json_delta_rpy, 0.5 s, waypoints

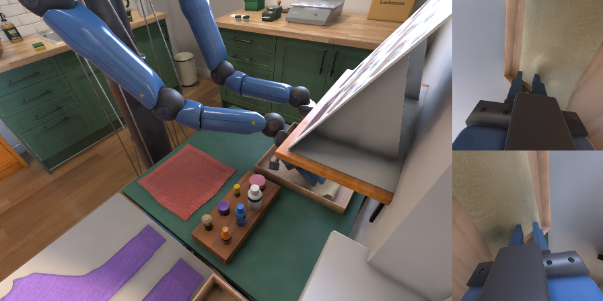R 685 66 32, 76 0 -65, 65 1 76, 23. L 683 259 31, 76 0 -65, -65 0 -76, 23. Base. Camera 781 -453 608, -49 55 -68, 79 61 -7

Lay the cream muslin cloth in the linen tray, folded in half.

{"right": {"position": {"x": -38.2, "y": -0.2, "z": 9.0}, "rotation": {"roll": 0.0, "pitch": 9.0, "yaw": 0.0}}, "left": {"position": {"x": -37.9, "y": -0.3, "z": 8.4}, "rotation": {"roll": -0.2, "pitch": 9.5, "yaw": 0.0}}}
